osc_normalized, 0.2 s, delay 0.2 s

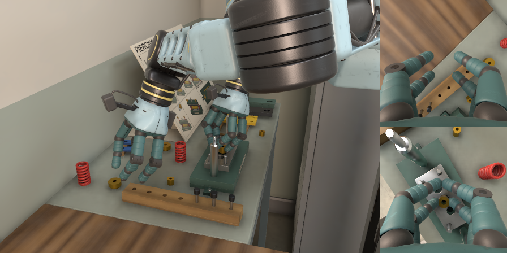R 334 92 887, 20 36 -91, 87 -49 0, 0, tips 19 -9 128, 19 5 127, -19 15 131, -19 -15 130. L 446 330 935, 28 29 -91, 71 -70 0, 29, tips 19 23 131, 19 -23 131, -19 -23 131, -19 23 131. Base. Camera 166 850 1273, 28 -87 -40, -95 -30 -1

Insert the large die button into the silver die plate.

[0.000, -0.007, -0.005, 0.072, -0.043, 0.000, 1.00, 0.000, 0.000, 0.000, 0.000, 0.000, 0.000, 0.000, 0.000, 0.000, 0.000, 0.000, 0.000, 0.000, 0.000, 0.000, 0.000, 0.000, 0.000, 0.47, 0.000, 0.000, 0.000, 0.000, 0.000, 0.000, 0.000, 0.000, 0.000, 0.000, 0.000, 0.000, 0.000, 0.000, 0.000]
